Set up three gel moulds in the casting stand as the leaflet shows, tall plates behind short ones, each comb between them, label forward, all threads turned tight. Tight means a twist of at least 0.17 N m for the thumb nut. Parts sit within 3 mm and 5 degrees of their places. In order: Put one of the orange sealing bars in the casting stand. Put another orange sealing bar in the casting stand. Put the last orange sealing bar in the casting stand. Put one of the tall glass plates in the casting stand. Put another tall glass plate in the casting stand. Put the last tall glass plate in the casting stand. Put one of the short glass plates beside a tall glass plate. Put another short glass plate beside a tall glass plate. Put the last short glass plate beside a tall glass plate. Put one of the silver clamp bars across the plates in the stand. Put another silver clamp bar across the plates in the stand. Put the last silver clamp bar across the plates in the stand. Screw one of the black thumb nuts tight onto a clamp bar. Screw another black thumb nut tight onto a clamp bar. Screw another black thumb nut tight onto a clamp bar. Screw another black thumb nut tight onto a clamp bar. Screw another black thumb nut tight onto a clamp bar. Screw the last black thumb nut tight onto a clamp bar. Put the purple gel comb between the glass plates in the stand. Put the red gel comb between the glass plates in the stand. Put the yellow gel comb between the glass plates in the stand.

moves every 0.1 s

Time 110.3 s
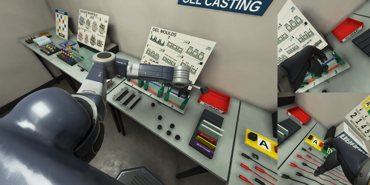C549 R637606261500600500560500580096t515488623i521606624m504606625r487607622l472604602e610595174 L563623352501600502440502420013t515467625i524439625m507439625r490459565l478460558e469569346 E537549

L524493462499500500500e536497497
L529498458l500501501e543499494
L533505459e545503491
L535509461500501500500e548507486
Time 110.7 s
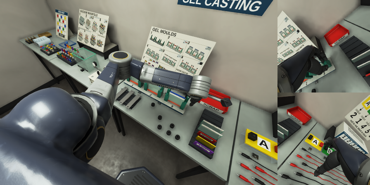C549 R637606261500600500560500580096t515488623i521606624m504606625r487607622l472604602e609595174 L576622335500600501440501420013t515467625i524439625m507439625r490459565l479461559e486569344 E537549

L536511462499501500500e546507483
L535510463e544506480
L532509464e541505478
L527507468e533506479
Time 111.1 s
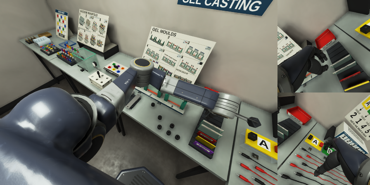C549 R637606261500600500560500580096t515488623i521606624m504606625r487607622l472604602e609595174 L591627319500600500440500420013t515467625i524439625m507439625r490459565l478461560e506571335 E537549

L520504476e524503483
L511502485
L504500494
L499499499499501500500
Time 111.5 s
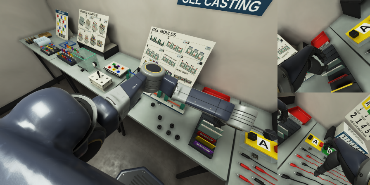C549 R637606261500600500560500580096t515488623i521606624m504606625r487607622l472604602e609595174 L598629312500600501440500420013t515467625i524439625m507439625r490459565l478461560e513572330 E537549

hold
hold
L499508501500500499500
L499516503
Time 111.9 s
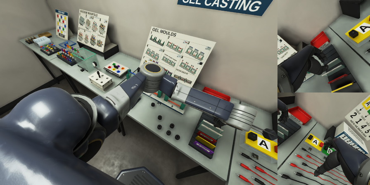C549 R637606261500600500560500580096t515488623i521606624m504606625r487607622l472604602e609595174 L598630312500600500439500421013t515467625i524439625m507439625r490459565l478461560e513573330 E537549

L499517503
L499514501t500495500i500504500m500504500
L499512499i500505500m500505500
L498508500t500494500i500505500m500505500
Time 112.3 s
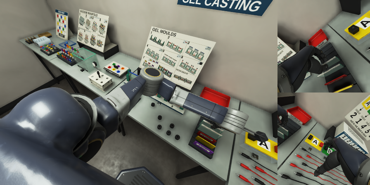C549 R637606261500600500560500580096t515488623i521606624m504606625r487607622l472604602e609595174 L598637313500600500439500421007t515464625i524442625m507442625r490459565l478461560e512577330 E537549

L498504500t500495500i499505500m500506500
Lt500495500i500505500m500506500
Lt500498499i499501499m499501499
Lt501492497i499502499m499502498r500500499l500500499
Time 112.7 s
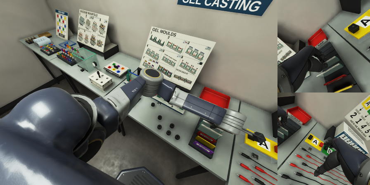C549 R637606261500600500560500580096t515488623i521606624m504606625r487607622l472604602e609595174 L598638313500600500439500421000t515461625i524447626m507447626r490459565l478461560e512578330 E537549

Lt501486495i498504498m499505497r500500497l501500497
Lt501486495i499506498m500506497
Li499507497m500507496r500500497l501499497
Lr500500497l501499497
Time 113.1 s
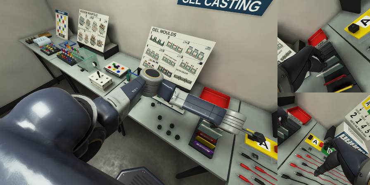C549 R637606261500600500560500580096t515488623i521606624m504606625r487607622l472604602e609595174 L598638313500600500439500421000t515459624i524446625m507446625r490459562l479461556e512578330 E537549

L499498500m499507497e502495500
L499490500r500500497l500500498
L498482500
L493482504r500499497l500500498
